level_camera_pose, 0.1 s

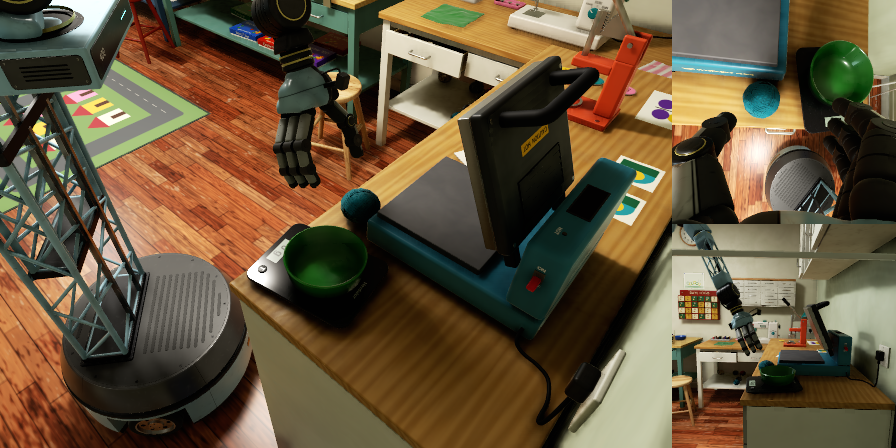R -18 528 711, 28 88 -39, -67 -11 -74, 127, tips 0 -78 177, 30 72 178, 0 72 178, -30 72 178. Camera 668, -1 70 71, 100 1 0
R495632428528588461433489426127t500500500i500500500m500500500r500500500

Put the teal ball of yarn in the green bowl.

R503636434529588463431493428123t500502499m500498500
